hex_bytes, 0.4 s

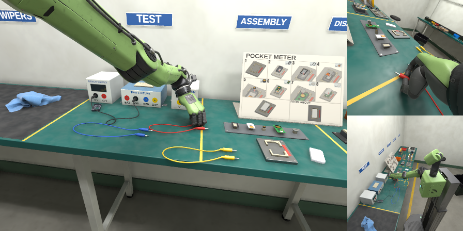R 112 368 676, 19 98 9, 46 -1 -89, 0, tips 17 36 105, 19 56 107, 7 44 71, -10 40 62. Base. Camera 367, 1 44 90, 100 -3 0

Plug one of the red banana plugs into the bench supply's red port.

7D972D6D67E37F17C0FEF8008008008047F48008008017DC8008017DD800800800
